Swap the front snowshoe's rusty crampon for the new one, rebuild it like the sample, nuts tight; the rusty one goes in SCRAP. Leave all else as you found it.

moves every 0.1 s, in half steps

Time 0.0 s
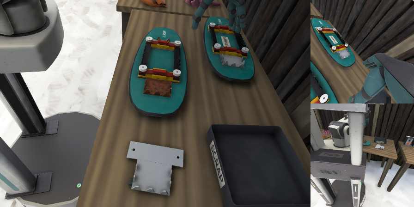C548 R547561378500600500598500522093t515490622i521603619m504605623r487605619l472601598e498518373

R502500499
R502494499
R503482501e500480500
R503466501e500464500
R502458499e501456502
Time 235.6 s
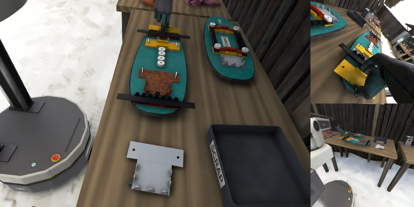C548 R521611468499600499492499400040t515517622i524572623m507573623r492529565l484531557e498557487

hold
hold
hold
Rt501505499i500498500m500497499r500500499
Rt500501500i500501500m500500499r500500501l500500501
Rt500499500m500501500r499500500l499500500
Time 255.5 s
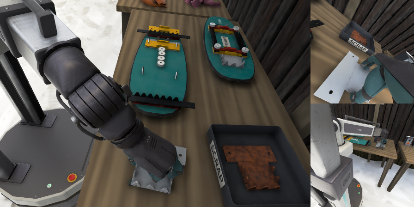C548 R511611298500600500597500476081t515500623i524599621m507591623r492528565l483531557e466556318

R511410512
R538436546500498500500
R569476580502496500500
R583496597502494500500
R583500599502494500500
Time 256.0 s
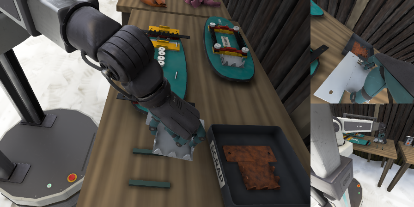C548 R524598313500600500598500479081t515500623i524599621m507591623r492528565l483531556e476545330

R583500599502494500500
R583500597501494498500
R580500592501494498500
R571500584502494500500
R552500564
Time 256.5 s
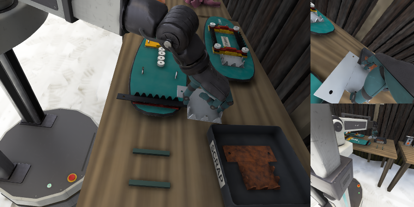C548 R545598339500600501599500484081t515500623i524599621m507591623r492528565l483531556e495545349

R532500540501498498500
R514500517
R505500503
hold
hold
hold
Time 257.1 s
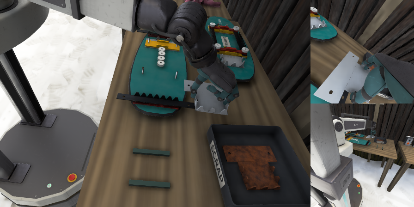C548 R550598345501600502599500485081t515500623i524599621m507591623r492528565l483531556e498545353

B494504500
B484511500
B473518501
B465524501
B459528501
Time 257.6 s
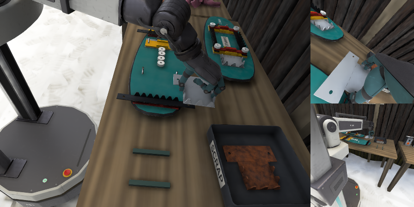C548 R542598351501600502599500486081t515500623i524599621m507591623r492528565l483531556e488545361

B456529500
B456529500
B459528501
B465524501
B473518501
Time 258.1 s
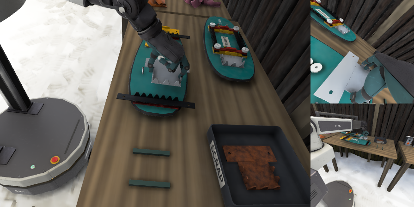C548 R517597371501600501599499486081t515500623i524599621m507591623r492528565l483531556e466545378

B483511500
hold
Rt504538496r500501498
hold
hold
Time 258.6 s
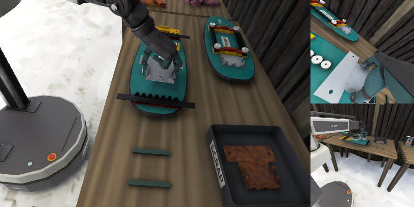C548 R514598373501600502599500486081t516500623i524599621m507591623r492528564l483531556e462545381

R497506497
R498516492
R501520494
R501522498
hold
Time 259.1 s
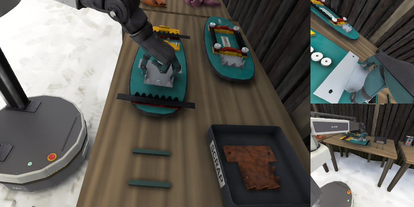C548 R514602372501600502599500486081t516500623i524599621m507591623r492529564l483531556e462549380

R500504500
hold
hold
R503504497502500500500t502538496
R505508495
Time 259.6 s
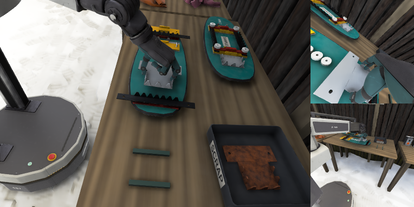C548 R514604372501600502599499486081t516500623i524599621m507591623r492529564l483531556e462550380

R503510493502498501500
R501508496
R502506500500500500500
R501504504
R500504502
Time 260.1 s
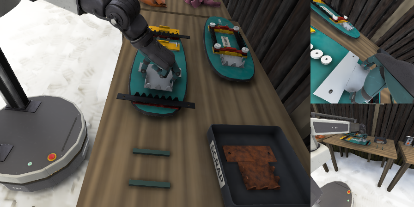C548 R514605372501600503599500486081t516500623i524599621m507591623r492529564l483531556e463552379

R501504498t501538495
R501504498
hold
hold
hold
R500510500
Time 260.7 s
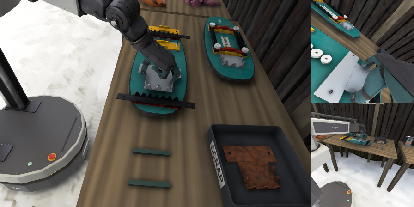C548 R514606372501600503599500486081t515500623i524599620m507591623r492529564l483531556e463552379

R500522500
R502526500
R502522500
R502512500
hold
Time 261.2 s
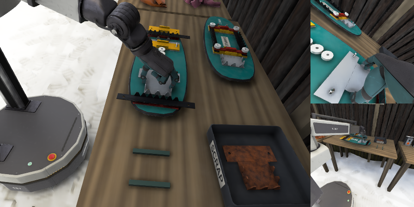C548 R514612372501600503599500486081t515500623i524599620m507591623r492529564l483531556e463557379

R500500498
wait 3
Rt500519500i500490502m499492500
Rt499500500i500499500m500501500r500500501
Rt500499500i500501500r499500500
Rm500501500r500500499
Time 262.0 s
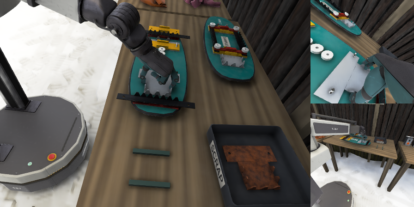C548 R514612372501600503599500486084t515497622i524601620m507592623r492528565l483531556e463557379

Rt501500500m500502500r500500499
Ri500501500m500502500
Rt500495500m500507500r500500501
Rt500490499i500502499m500515499r500501505l499501504
Rt500493500m499516499r500501506l500500506
Rm499508500l500500507
